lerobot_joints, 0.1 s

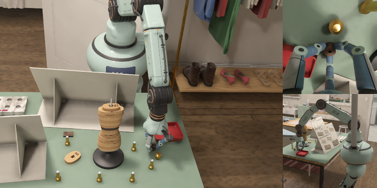R joints -10 52 86 -2 36 105, 551 98 19, 1 0 -100, -7 -100 0, 23, tips 0 -19 146, 17 10 146, -17 9 147. Torso joints 310. Base. Camera 1527 -155 991, -80 15 -58, 12 99 9
{"j1.pos": -9.8, "j2.pos": 52.4, "j3.pos": 86.4, "j4.pos": -1.6, "j5.pos": 35.8, "j6.pos": 105.2, "grip.pos": 16, "thumb_x.pos": 0.0, "thumb_y.pos": -19.0, "thumb_z.pos": 146.4, "index_x.pos": 17.3, "index_y.pos": 9.6, "index_z.pos": 146.3, "middle_x.pos": -16.8, "middle_y.pos": 9.3, "middle_z.pos": 146.5, "t1.pos": 310.1, "forward.pos": 0.0, "left.pos": 0.0, "turn_left.pos": 0.0}

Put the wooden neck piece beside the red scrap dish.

{"j1.pos": -9.8, "j2.pos": 52.4, "j3.pos": 86.4, "j4.pos": -1.6, "j5.pos": 35.8, "j6.pos": 105.2, "grip.pos": 20, "thumb_x.pos": 0.0, "thumb_y.pos": -23.0, "thumb_z.pos": 146.4, "index_x.pos": 20.8, "index_y.pos": 11.1, "index_z.pos": 146.3, "middle_x.pos": -20.3, "middle_y.pos": 11.3, "middle_z.pos": 146.5, "t1.pos": 310.1, "forward.pos": 0.0, "left.pos": 0.0, "turn_left.pos": 0.0}
